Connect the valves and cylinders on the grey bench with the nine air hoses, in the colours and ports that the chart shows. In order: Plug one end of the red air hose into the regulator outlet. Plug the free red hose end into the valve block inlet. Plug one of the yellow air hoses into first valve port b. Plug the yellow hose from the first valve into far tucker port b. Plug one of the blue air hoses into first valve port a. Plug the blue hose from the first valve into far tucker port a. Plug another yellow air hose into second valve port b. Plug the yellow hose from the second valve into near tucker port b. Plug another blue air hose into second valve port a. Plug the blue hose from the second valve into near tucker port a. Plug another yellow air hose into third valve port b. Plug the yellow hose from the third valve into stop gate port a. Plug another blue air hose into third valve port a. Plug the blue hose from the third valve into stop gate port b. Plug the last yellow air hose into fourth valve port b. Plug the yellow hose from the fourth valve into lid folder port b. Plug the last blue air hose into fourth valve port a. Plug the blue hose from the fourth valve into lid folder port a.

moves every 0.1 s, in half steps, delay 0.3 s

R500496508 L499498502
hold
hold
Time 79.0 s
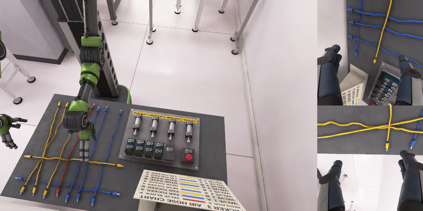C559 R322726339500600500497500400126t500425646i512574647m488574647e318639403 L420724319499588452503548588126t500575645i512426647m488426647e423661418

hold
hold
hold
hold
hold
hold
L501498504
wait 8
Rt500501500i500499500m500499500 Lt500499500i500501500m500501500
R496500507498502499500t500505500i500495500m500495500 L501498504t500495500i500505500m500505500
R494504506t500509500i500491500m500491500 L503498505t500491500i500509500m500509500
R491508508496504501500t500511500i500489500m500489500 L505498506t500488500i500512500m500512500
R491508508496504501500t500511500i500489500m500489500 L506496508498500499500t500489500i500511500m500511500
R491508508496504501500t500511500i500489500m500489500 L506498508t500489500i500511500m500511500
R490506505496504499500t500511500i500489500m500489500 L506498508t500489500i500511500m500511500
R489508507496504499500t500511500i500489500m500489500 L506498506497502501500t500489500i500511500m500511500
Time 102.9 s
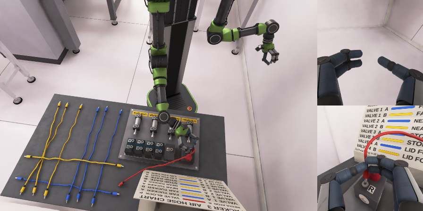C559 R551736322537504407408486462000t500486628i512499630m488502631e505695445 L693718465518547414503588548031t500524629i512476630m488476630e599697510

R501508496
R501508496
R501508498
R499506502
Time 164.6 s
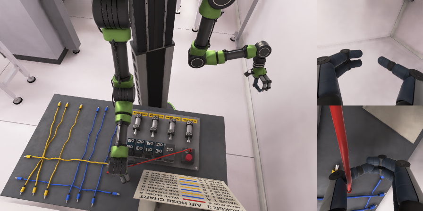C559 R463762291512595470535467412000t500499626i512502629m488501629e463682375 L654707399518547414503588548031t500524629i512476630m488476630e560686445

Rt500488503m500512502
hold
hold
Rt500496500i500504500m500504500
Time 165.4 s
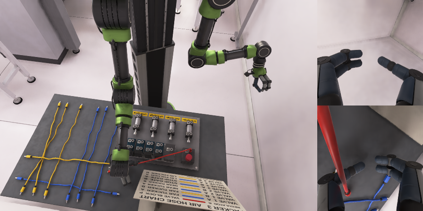C559 R463764291511595471536469412023t500479630i512519631m488520631e463682375 L654707399518547414503588548031t500524629i512476630m488476630e560686445

hold
hold
hold
R500496500
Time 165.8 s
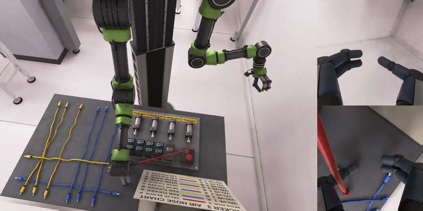C559 R463764291511595471536469412046t500468630i512531631m488530631e463682375 L654706399518547414503588548031t500524629i512476630m488476630e560686445

R499488502
R499474502
R499456502
R499442502
R499432502500498500500
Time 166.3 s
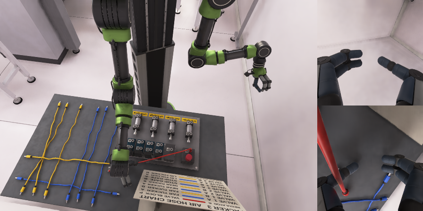C559 R463763291511595471536469412046t500468630i512531631m488531631e463682375 L654707399518547414503588548031t500524629i512476630m488476630e560686445

R499432502500496500500
R499450502
hold
hold
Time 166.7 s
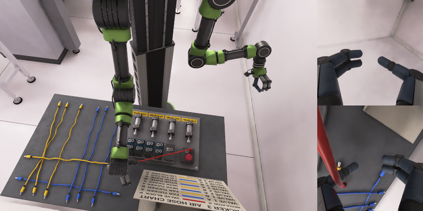C559 R463754291511595471536469412046t500468630i512531631m488531631e463683377 L654706399518547414503588548031t500524629i512476630m488476630e560686445

hold
hold
hold
R492512498504504501500
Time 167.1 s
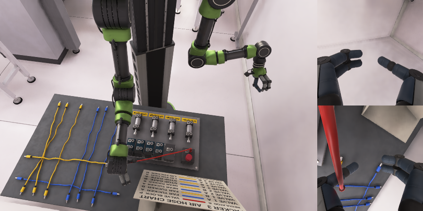C559 R463749291512595471537469412046t500468630i512531631m488531631e463683378 L654707399518547414503588548031t500524629i512476630m488476630e560686445

R485528495510508503500
R477542493513512504500
R475548492515514505500
R475548492515514505500
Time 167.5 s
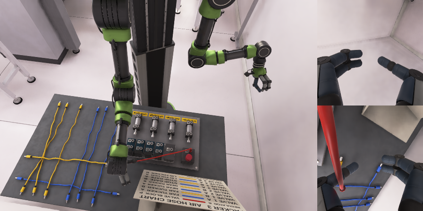C559 R463751291511596473536471411046t500468630i512531631m488531631e463682376 L654706400518547414503588548031t500524629i512476630m488476630e560686445

R480542492515512505500t500496504i500504504m500504504
R487528490511508504500t500493510i500505508m500505508
R495514488t500494506i500504504m500504504
R500504485t500491512i500510513m500510512
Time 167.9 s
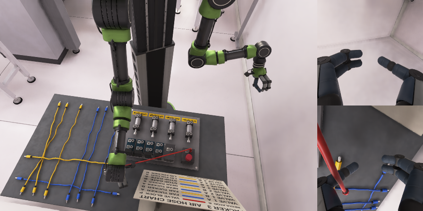C559 R459759289507598481530480407048t500467630i512532631m488531632e462679367 L654707399518547414503588548031t500524629i512476630m488476630e560686445

R504500487t500496505i500505506m500505506
R505498485t500493506i500508507m500508507
R505498485t500486503i500513503m500514503
hold
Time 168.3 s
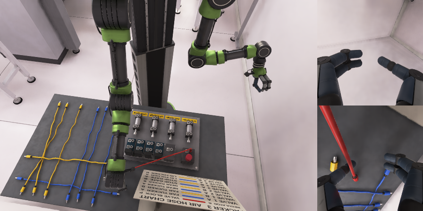C559 R458761287505598483528483406068t500457643i512542644m488542644e462677362 L654706399518547414503588548031t500524629i512476630m488476630e560686445

R502498494
Ri500504500
R499496502
R499490504
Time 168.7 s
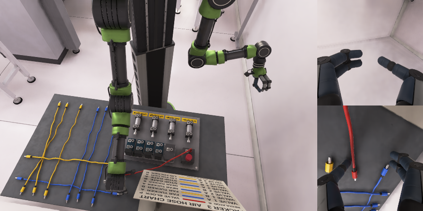C559 R459761285505598483528483406093t500444646i512554647m488555647e462676360 L654707399518547414503588548031t500524629i512476630m488476630e560686445

R498480508
R497466510496490501500
R496454513494478500500
R495448515492464500500
